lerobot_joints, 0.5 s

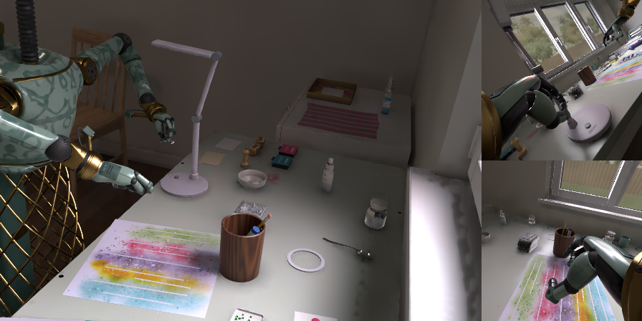R joints 142 57 20 118 34 10 -58, 450 -167 916, 16 59 -79, 99 -11 13, 35, tips 13 7 93, 12 71 94, 5 37 62. L joints 8 105 122 123 64 -37 -159, 341 230 858, 42 -52 -74, -73 30 -62, 0, tips 14 -35 91, 16 -44 92, 5 -38 53. Torso joints 612. Camera 927 -1051 1478, -24 87 -43, 95 30 8
{"right_j1.pos": 142.1, "right_j2.pos": 57.1, "right_j3.pos": 20.1, "right_j4.pos": 118.3, "right_j5.pos": 34.1, "right_j6.pos": 10.5, "right_j7.pos": -57.8, "right_grip.pos": 43, "right_thumb_x.pos": 12.9, "right_thumb_y.pos": 6.9, "right_thumb_z.pos": 93.0, "right_index_x.pos": 12.3, "right_index_y.pos": 71.4, "right_index_z.pos": 94.0, "right_middle_x.pos": 4.8, "right_middle_y.pos": 36.9, "right_middle_z.pos": 62.3, "left_j1.pos": 8.3, "left_j2.pos": 104.9, "left_j3.pos": 121.9, "left_j4.pos": 123.3, "left_j5.pos": 64.0, "left_j6.pos": -36.5, "left_j7.pos": -159.2, "left_grip.pos": 0, "left_thumb_x.pos": 14.3, "left_thumb_y.pos": -34.7, "left_thumb_z.pos": 90.6, "left_index_x.pos": 16.4, "left_index_y.pos": -43.5, "left_index_z.pos": 91.9, "left_middle_x.pos": 5.4, "left_middle_y.pos": -37.5, "left_middle_z.pos": 52.8, "t1.pos": 612.1}

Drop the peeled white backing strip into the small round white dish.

{"right_j1.pos": 142.0, "right_j2.pos": 57.0, "right_j3.pos": 20.2, "right_j4.pos": 118.3, "right_j5.pos": 34.1, "right_j6.pos": 10.5, "right_j7.pos": -57.8, "right_grip.pos": 43, "right_thumb_x.pos": 12.8, "right_thumb_y.pos": 6.7, "right_thumb_z.pos": 93.0, "right_index_x.pos": 12.2, "right_index_y.pos": 71.6, "right_index_z.pos": 94.0, "right_middle_x.pos": 4.7, "right_middle_y.pos": 36.9, "right_middle_z.pos": 62.4, "left_j1.pos": 14.6, "left_j2.pos": 105.7, "left_j3.pos": 122.8, "left_j4.pos": 109.7, "left_j5.pos": 71.4, "left_j6.pos": -32.0, "left_j7.pos": -144.9, "left_grip.pos": 0, "left_thumb_x.pos": 15.6, "left_thumb_y.pos": -39.5, "left_thumb_z.pos": 88.2, "left_index_x.pos": 17.0, "left_index_y.pos": -38.7, "left_index_z.pos": 89.0, "left_middle_x.pos": 5.4, "left_middle_y.pos": -37.5, "left_middle_z.pos": 52.7, "t1.pos": 612.1}
